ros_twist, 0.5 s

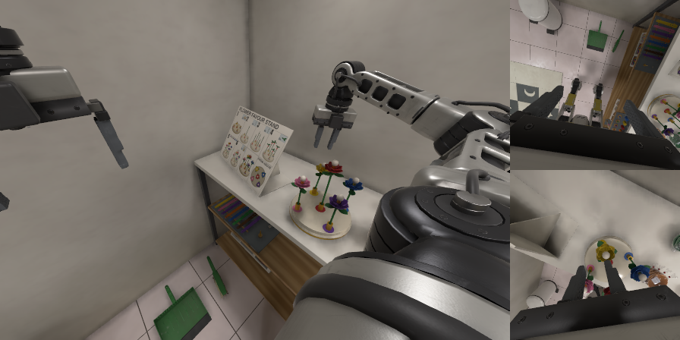R 307 -593 247, 9 1 -100, -80 -60 -7, 34. L 403 -14 370, 0 0 -100, 0 -100 0, 110. Base. Head -45 35. Camera 102 -62 505, 58 -58 -57, -71 -71 0

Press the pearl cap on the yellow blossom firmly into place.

right_twist: {linear: {x: -0.033, y: -0.015, z: -0.069}, angular: {x: 0.05, y: 0.03, z: 0.00}}
right_gripper: {position: 0.034}
left_twist: {linear: {x: 0.000, y: 0.000, z: 0.000}, angular: {x: 0.00, y: 0.00, z: 0.00}}
left_gripper: {position: 0.110}
cmd_vel: {linear: {x: 0.000, y: 0.000}, angular: {z: 0.000}}
head: {pan: 0.00, tilt: 0.00}
